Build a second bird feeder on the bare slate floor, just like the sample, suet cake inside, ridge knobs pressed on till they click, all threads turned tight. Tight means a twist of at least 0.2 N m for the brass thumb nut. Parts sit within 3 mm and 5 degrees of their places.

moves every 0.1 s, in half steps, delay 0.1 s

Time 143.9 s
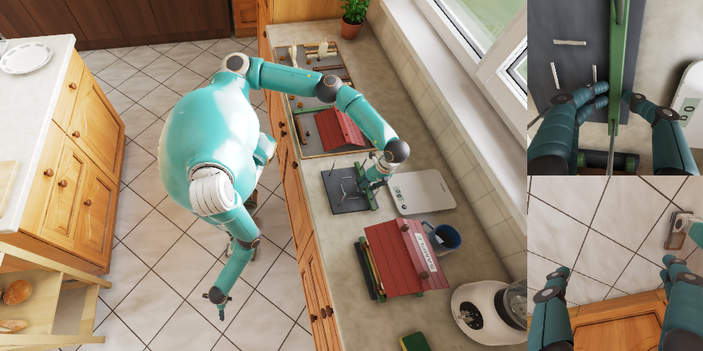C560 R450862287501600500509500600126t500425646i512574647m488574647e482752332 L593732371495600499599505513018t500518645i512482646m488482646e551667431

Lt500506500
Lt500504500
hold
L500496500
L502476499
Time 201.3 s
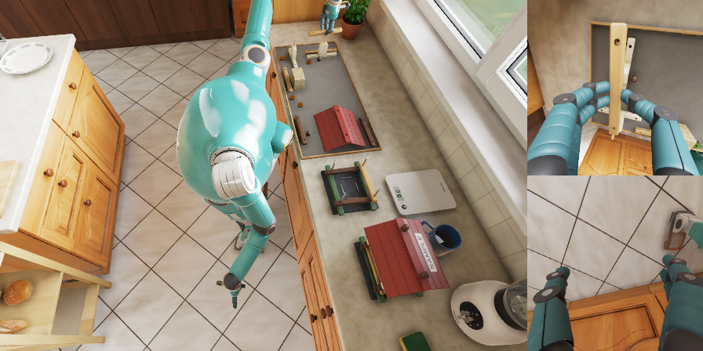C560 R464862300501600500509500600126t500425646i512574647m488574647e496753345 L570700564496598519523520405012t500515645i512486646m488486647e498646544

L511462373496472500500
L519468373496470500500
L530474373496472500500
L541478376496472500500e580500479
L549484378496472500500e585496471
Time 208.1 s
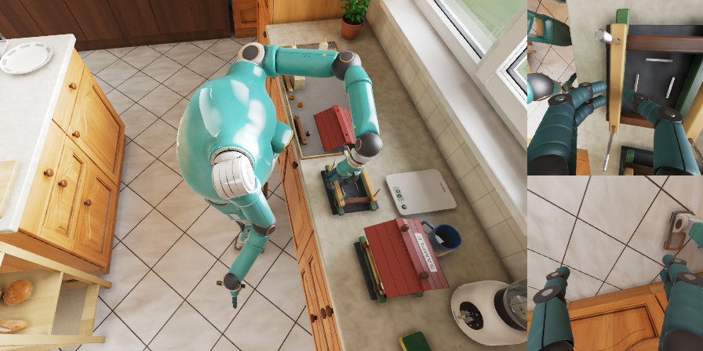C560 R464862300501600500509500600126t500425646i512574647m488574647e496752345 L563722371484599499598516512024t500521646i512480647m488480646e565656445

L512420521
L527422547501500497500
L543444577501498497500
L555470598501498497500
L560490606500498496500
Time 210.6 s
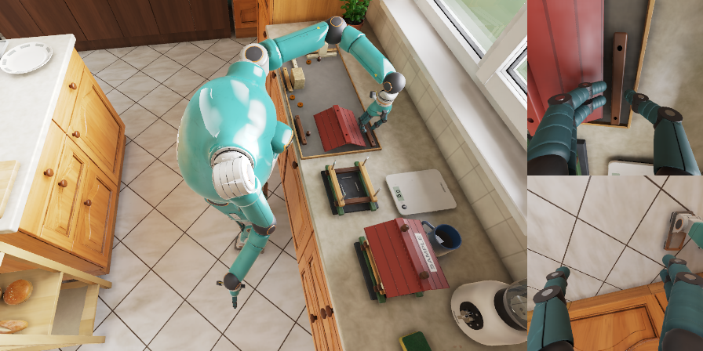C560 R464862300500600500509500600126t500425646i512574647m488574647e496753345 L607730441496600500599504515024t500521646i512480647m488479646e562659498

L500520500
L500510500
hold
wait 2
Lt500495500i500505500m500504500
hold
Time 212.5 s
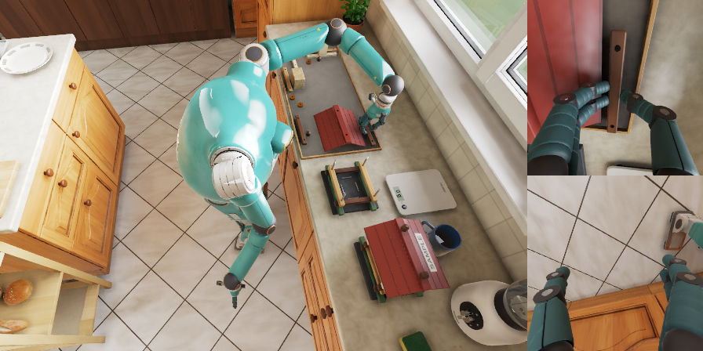C560 R464862300501600500509500600126t500425646i512574647m488574647e497753345 L607730441496600500599504516012t500514645i512485647m488485646e563660498

L464452447500552500500
L458458436500564500500
L454464434500568500500
L453466432498570501500
L453466432498570501500
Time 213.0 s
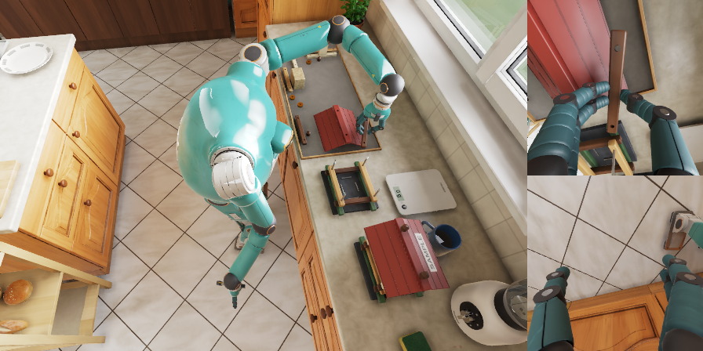C560 R464862300501600500509500600126t500425646i512574647m488574647e497753345 L597718427496600502595504469012t500514645i512485647m488485646e564654492

L453464432500570500500e508478454
L453464432500568500500e506478450
L453464432498568501500e505482449
L456466433498570501500
L457468435500570500500
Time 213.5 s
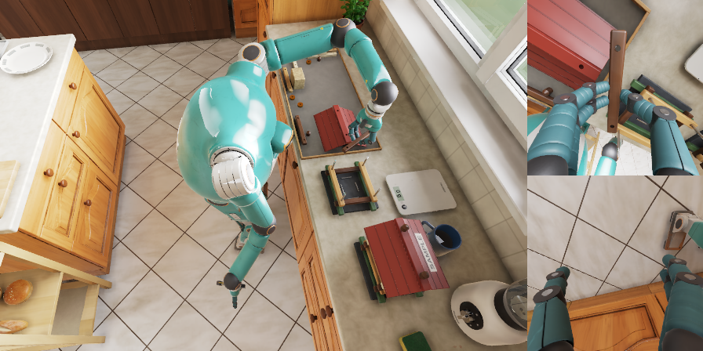C560 R464862300501600500509500600126t500425646i512574647m488574647e496752345 L584709409498600503556504417012t500514645i512485647m488485646e566649479

L460468440500558500500
L466474453500538500500
L477484469498520501500
L490494487
hold
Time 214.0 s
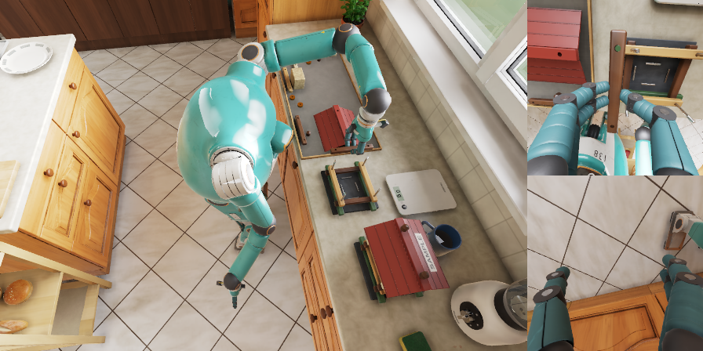C560 R464862300501600500509500600126t500425646i512574647m488574647e496752344 L575701395499600504514504401012t500514645i512485647m488485646e566647467

L502500499500500500500
hold
L500500500
L500502493
L504506479503498498500
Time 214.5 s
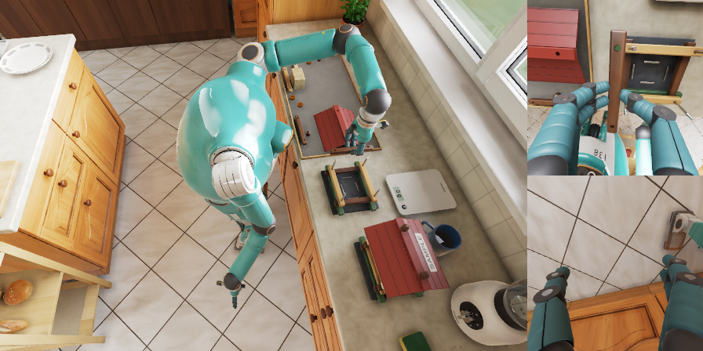C560 R464862300501600500509500600126t500425646i512574647m488574647e496752345 L575701395499600504513504401012t500514645i512485647m488485646e566647467

L506508471506498499500
L504508472
L502508480503500501500
L502506492
L499506498
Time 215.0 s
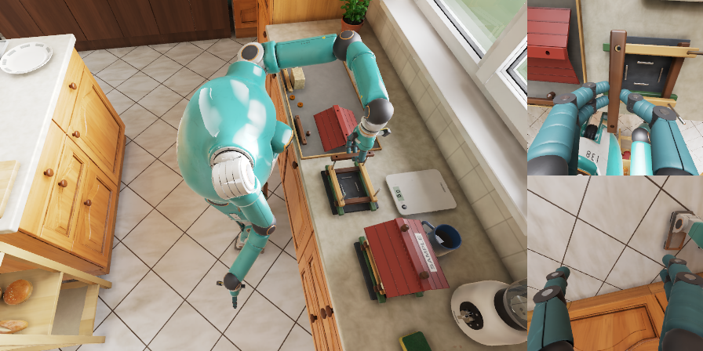C560 R464862300501600500509500600126t500425646i512574647m488574647e496752345 L575703389499600508514508401012t500514645i512485647m488485646e566647459

L500506500
L501508502
L500510500
L500510500
hold
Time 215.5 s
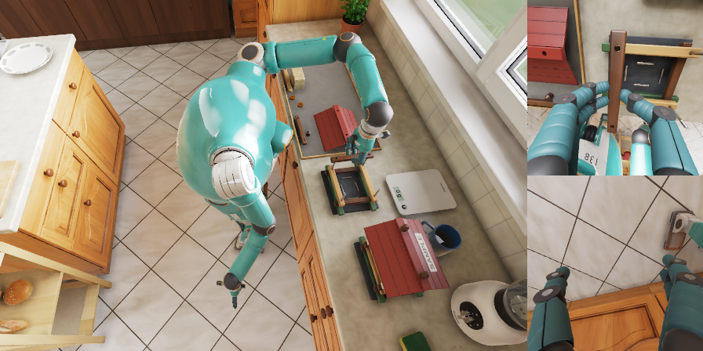C560 R464862300501600500509500600126t500425646i512574647m488574647e496752345 L575705389499600508514508401012t500514645i512485647m488485646e566648458

hold
hold
L500518500
L500536500t500477488i500521490
L500550500500498500500
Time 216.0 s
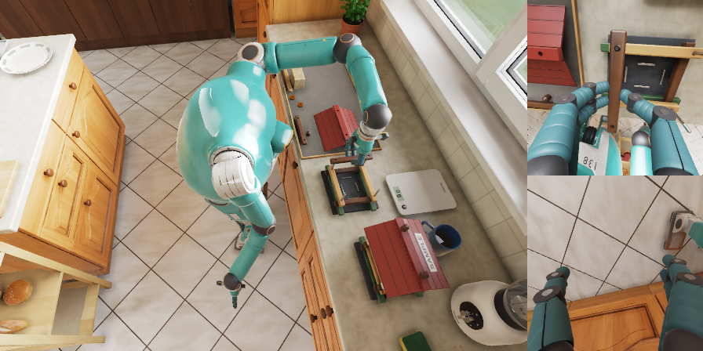C560 R464862300501600500509500600126t500425646i512574647m488574647e496752345 L575709389500600508514508401012t500514645i512485647m488485646e566649458

L501550502
L498542501
L498530501
L500516500
hold
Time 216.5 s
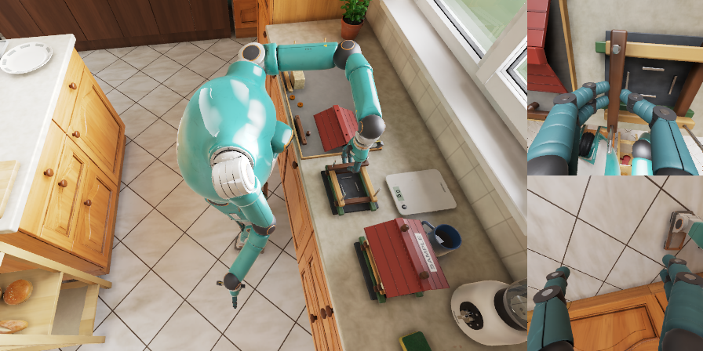C560 R464862300501600500509500600126t500425646i512574647m488574647e496752345 L576719389500600508515508401012t500514645i512485646m488485646e567656459

hold
Lt500482492i500516494m500515494
Lt500494497i500506498m500505498
Lt500501500i500499500m500499500
Lt500502500i500498500m500498500
Lt500503500i500497500m500497500
Lt500504500i500496500m500496500
hold
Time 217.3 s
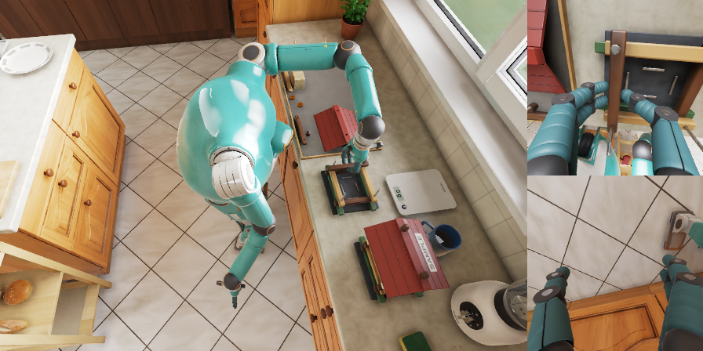C560 R464862300501600500509500600126t500425646i512574647m488574647e496752345 L576719389500600508515508401017t500517646i512483647m488482646e567656459

Lt500503500i500498500m500499500
L500496500
L500478500
L500458507t500501500
L496458541
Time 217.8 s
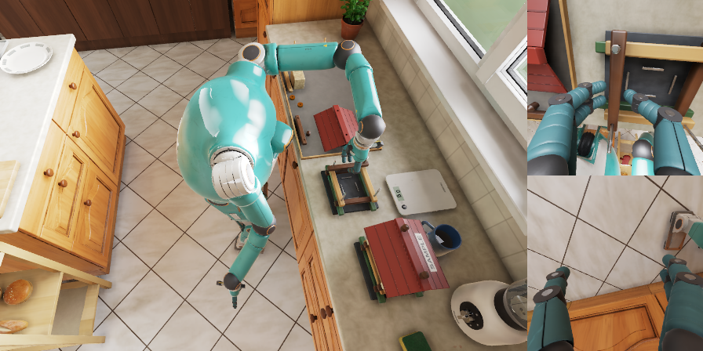C560 R464862300501600500509500600126t500425646i512574647m488574647e496752345 L576718389500600508515508401024t500521646i512480647m488480646e567655459

L497470578499500498500
L510492608497500499500
L520508621497500502500
L503516624e477502623
L478512617498500501500
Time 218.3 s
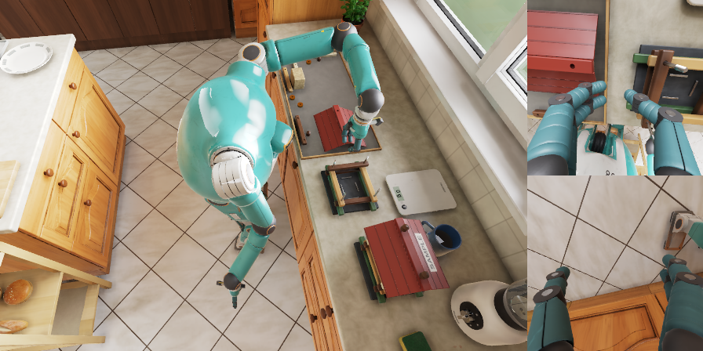C560 R464862300501600500509500600126t500425646i512574647m488574647e496752345 L578712410500600506515505401024t500522646i512480647m488480646e566652481

L463508598
L461506576
L476504542
hold
hold
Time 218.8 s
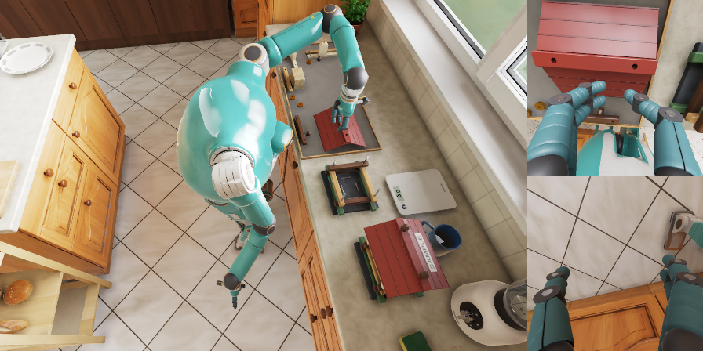C560 R464862300501600500509500600126t500425646i512574647m488574647e496752345 L571715434500600504515504401024t500522646i512480647m488480646e558652505

hold
hold
B497496500
B493490500
L496500498 B489484501
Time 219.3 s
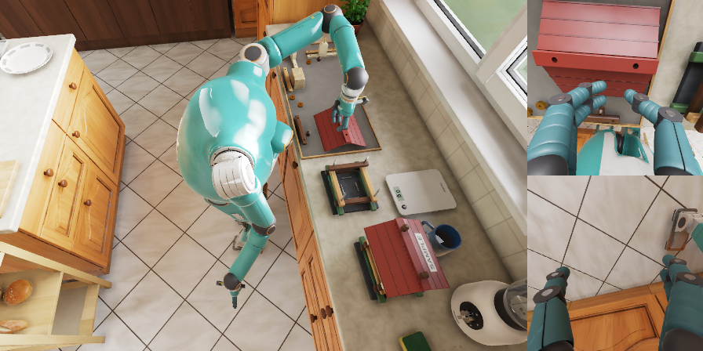C560 R464861300500600500509500600126t500425646i512574647m488574647e496752344 L570715434500600505515505401024t500522646i512480647m488480646e558652504

B485478501
B481473501
B478469500
B477467501
B476466501
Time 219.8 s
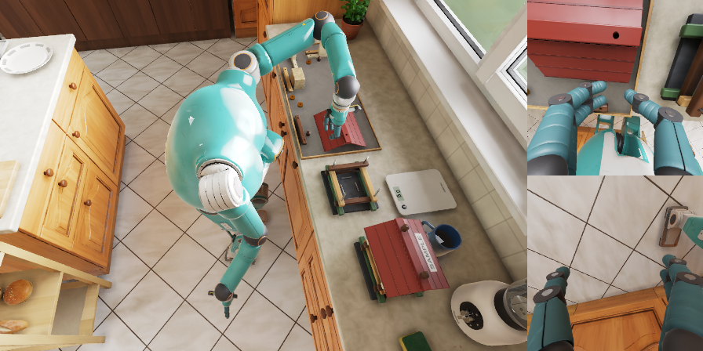C560 R454862288500600500509500600126t500425646i512574647m488574647e487752333 L560715422499600505515505401024t500522646i512480647m488480646e548652493

B476466501
B478468501
B480471501
B483475501
B487481500
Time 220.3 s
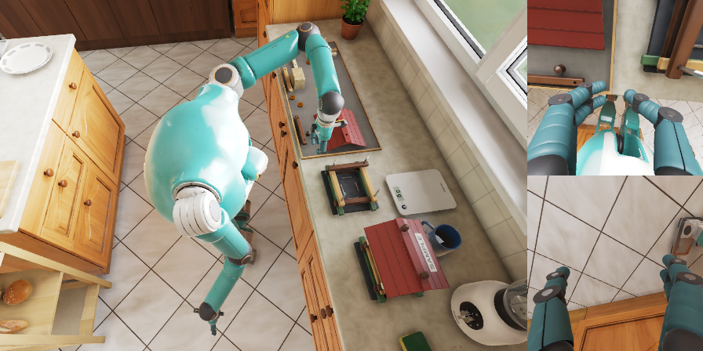C560 R441862271501600500508500600126t500425646i512574647m488574647e473752316 L546715405500600505516505401024t500522646i512480647m488480646e533652476

B491487500
B495493500
hold
hold
hold
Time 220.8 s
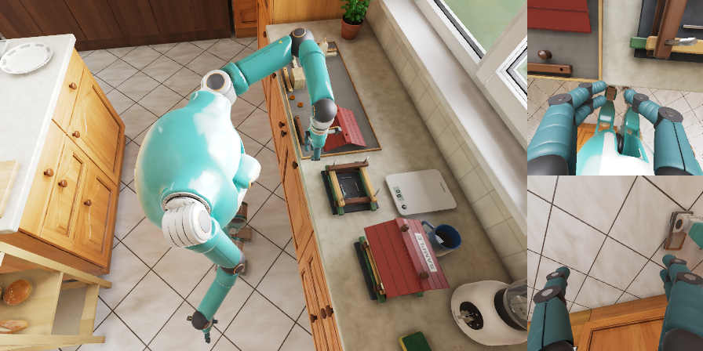C560 R436862265501600500508500600126t500425646i512574647m488574647e468752310 L541715399500600505516505401024t500522646i512480647m488480646e529652470

hold
hold
L513490514500492500500t500502500i500498500m500498500
L525484532503480501500
L533494545505458501500m500498500
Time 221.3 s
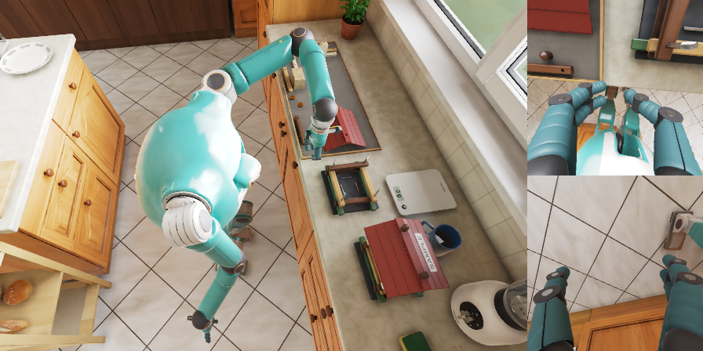C560 R436862265501600500508500600126t500425646i512574647m488574647e468752310 L543714401499600505518505402025t500522646i512479647m488480646e528652471

L533512557506438503500
L523520567507428505500
L511520575507426505500
L500518576507428505500
L493518576506428506500
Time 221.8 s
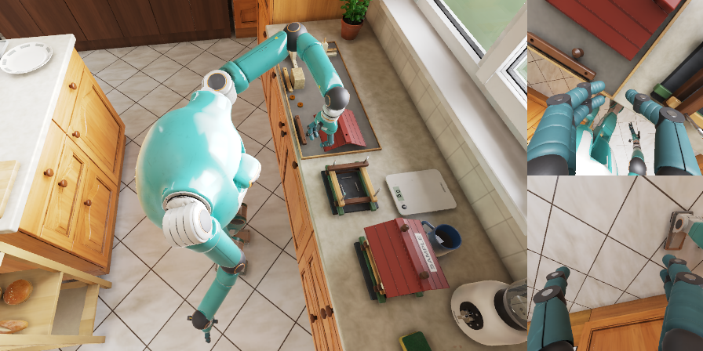C560 R436862265501600500508500600126t500425646i512574647m488574647e468752310 L549716417492599508567511426028t500523646i512478647m488478647e523652480

L484518572504428507500e454496548
L476518570504428507500
L466516564502426508500
L456518560502430508500
L458512550501446506500
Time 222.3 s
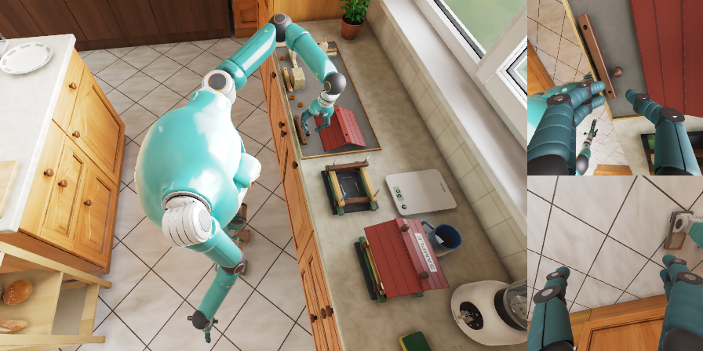C560 R436862265501600500508500600126t500425646i512574647m488574647e468752310 L544721436482598502597518486028t500523646i512478647m488478647e510652493

L463510540500466504500
L478506522499484503500
L492502507
L499500498500500500500
hold
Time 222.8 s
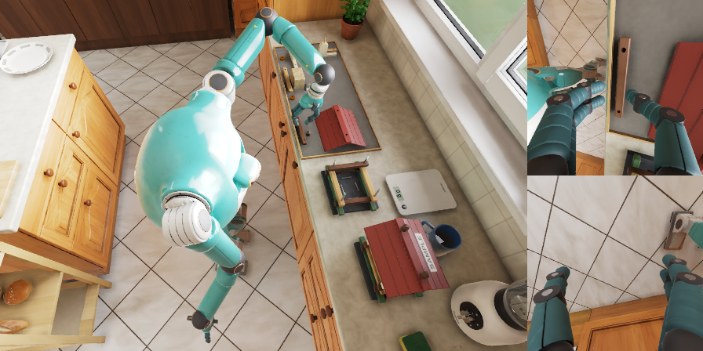C560 R436862265501600500508500600126t500425646i512574647m488574647e468752310 L537723445479598497597522514028t500523646i512478647m488478647e499652501

L502502499
L502516499
L502532496
L502538496
L502536499
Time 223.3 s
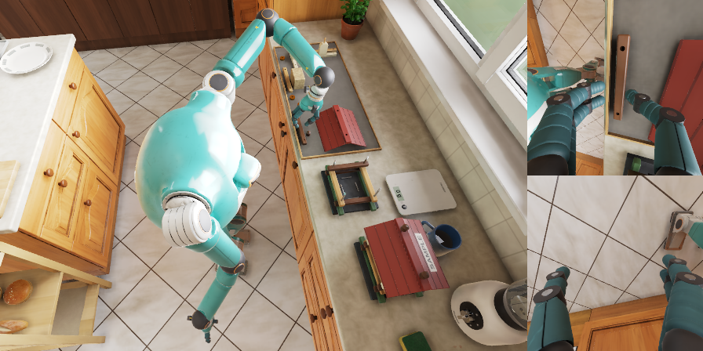C560 R436862265501600500508500600126t500425646i512574647m488574647e468752310 L537727444479598497597522514028t500523646i512478647m488478647e501653500

L500528500
L500520500
L500510500
hold
hold
